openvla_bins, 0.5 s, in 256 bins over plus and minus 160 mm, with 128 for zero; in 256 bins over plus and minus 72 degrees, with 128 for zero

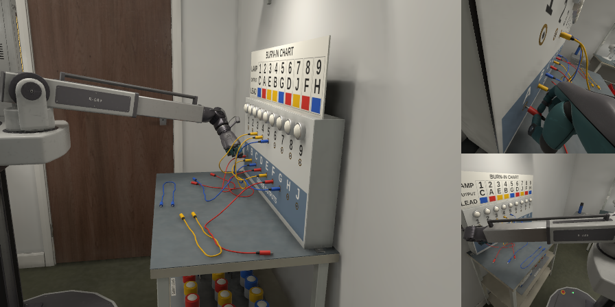R 46 22 1541, 35 88 31, 25 23 -94, 0, tips 20 38 104, 19 58 104, 7 33 70, -8 29 63, -17 31 56. Base. Camera 469, 2 -97 -23

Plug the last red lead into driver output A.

130 127 128 128 128 128 0 128 133 123 129 123 125 128 128 128 128 128 128 128 128 128 128 128 128
